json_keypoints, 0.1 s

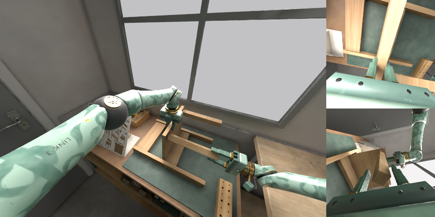R 415 -206 259, 40 91 0, -3 1 100, 60. L 562 -11 275, 0 1 -100, -41 -91 0, 20. Base. Head 3 36. Camera 121 5 734, 80 5 -59, 6 -100 0
{"right": {"points": [366.9, -315.7, 259.1, 416.7, -206.4, 219.6, 414.1, -205.5, 299.1]}, "left": {"points": [562.0, -11.9, 394.9, 553.4, -29.4, 274.9, 569.6, 6.9, 275.0]}, "base": [0.0, 0.0, 0.000], "head": [0.059, 0.635]}

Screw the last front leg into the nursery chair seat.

{"right": {"points": [366.8, -315.7, 258.3, 434.2, -214.1, 225.1, 395.9, -197.6, 292.8]}, "left": {"points": [561.7, -12.4, 395.2, 557.0, -21.3, 275.2, 565.2, -3.0, 275.2]}}
